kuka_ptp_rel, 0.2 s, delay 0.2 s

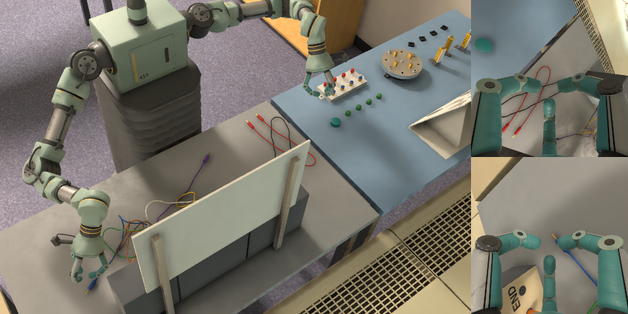R joints 40 48 -26 94 66 -123 -70, 562 -516 914, 34 -47 -81, -47 66 -58, 27, tips 0 -22 133, 18 11 133, -18 11 132. L joints 62 81 -42 113 110 -94 -130, 492 448 1089, 55 -8 -83, 82 -12 56, 26, tips 0 21 133, 18 -10 133, -18 -11 133. Torso joints 380. Base. Camera 1300 -538 2317, -49 37 -79, 57 82 3

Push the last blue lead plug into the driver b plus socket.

R: PTP_REL {A1 -0.05, A2 -0.03, A3 -0.06, A4 -0.08, A5 -0.15, A6 0.20, A7 -0.06}
L: GRIP(26.4)
